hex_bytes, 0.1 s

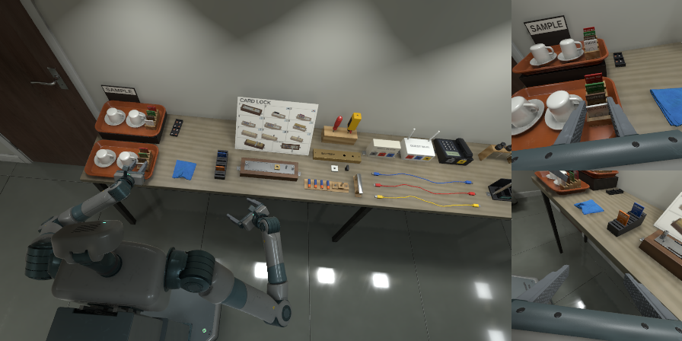R 2 1381 556, -50 66 56, 74 0 67, 118. L -513 1355 779, 4 52 85, 100 1 -6, 45. Base. Camera 1427, 5 87 49, 100 -6 0

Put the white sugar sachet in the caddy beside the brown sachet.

8008008008008008001347FD7FF7FD800800800567800800800
